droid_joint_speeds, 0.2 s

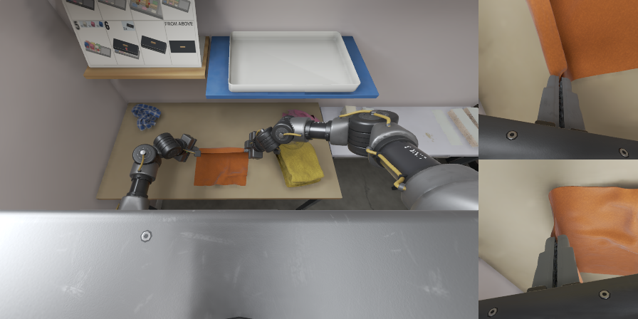R joints 58 17 -103 77 -31 -26 44, 533 -36 864, 30 35 -89, -95 4 -30, 2. L joints 9 9 -2 86 -47 -59 107, 532 207 864, 42 -26 -87, -72 49 -49, 2. Torso joints 942. Base. Head 0 64. Camera 112 0 1617, 44 0 -90, 0 -100 0

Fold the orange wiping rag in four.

[-0.06, 0.00, 0.05, 0.09, -0.21, 0.00, 0.16, 1.00, -0.18, 0.01, 0.03, 0.19, -0.14, -0.08, 0.04, 1.00, 0.000, 0.000, 0.000, 0.00, 0.00, 0.00]
